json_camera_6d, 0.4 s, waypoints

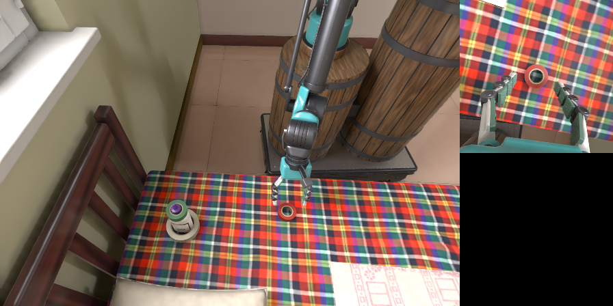R 198 157 852, 0 83 56, -100 -2 3, 82. Camera 851, -2 -60 -80
{"arm": {"position": [0.198, 0.157, 0.852], "rotation": [-0.033, 0.563, -0.826, -0.999, -0.016, 0.029], "gripper": 0.082}}

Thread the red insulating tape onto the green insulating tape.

{"arm": {"position": [0.196, 0.193, 0.879], "rotation": [-0.033, 0.563, -0.826, -0.999, -0.016, 0.029], "gripper": 0.082}}
